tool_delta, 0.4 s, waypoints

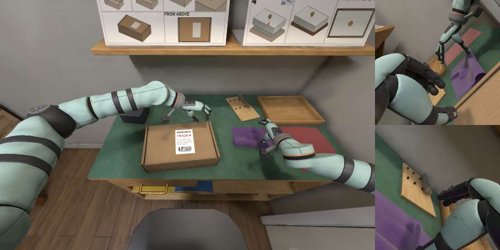R 335 469 326, 4 90 44, 8 -44 90, 81, tips 13 -10 103, 18 88 105, 3 90 105. L 60 394 342, 39 92 2, -92 39 -3, 29, tips 12 -19 104, 18 -60 105, 3 -60 105. Base. Head 0 43. Camera 538, 0 79 62, 100 0 0

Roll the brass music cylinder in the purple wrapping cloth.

R510467483495501499500t500500500i500501500m500500500 L500501500500500499501t500499500i500501500m500500500 B500500500 E499500
